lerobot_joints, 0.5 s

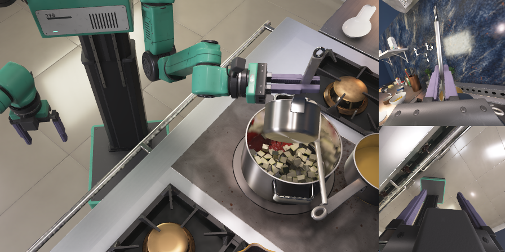R joints 70 50 -72 110 -101 97 -123, 376 -120 146, 0 0 -100, 0 -100 0, 80. L joints 15 -5 24 129 110 52 23, 445 509 373, 26 95 17, 96 -24 -15, 10. Torso joints 889. Camera 945 201 1012, -55 5 -83, 9 100 0
{"right_j1.pos": 70.0, "right_j2.pos": 50.5, "right_j3.pos": -71.6, "right_j4.pos": 109.7, "right_j5.pos": -101.0, "right_j6.pos": 96.7, "right_j7.pos": -123.3, "right_grip.pos": 100, "left_j1.pos": 15.2, "left_j2.pos": -4.8, "left_j3.pos": 24.1, "left_j4.pos": 128.7, "left_j5.pos": 110.5, "left_j6.pos": 51.6, "left_j7.pos": 23.4, "left_grip.pos": 12, "t1.pos": 889.2}

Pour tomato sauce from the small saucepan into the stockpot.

{"right_j1.pos": 69.8, "right_j2.pos": 50.7, "right_j3.pos": -71.6, "right_j4.pos": 109.9, "right_j5.pos": -101.1, "right_j6.pos": 96.5, "right_j7.pos": -123.4, "right_grip.pos": 100, "left_j1.pos": 13.1, "left_j2.pos": -5.0, "left_j3.pos": 25.0, "left_j4.pos": 131.0, "left_j5.pos": 110.8, "left_j6.pos": 51.6, "left_j7.pos": 28.2, "left_grip.pos": 0, "t1.pos": 890.1}
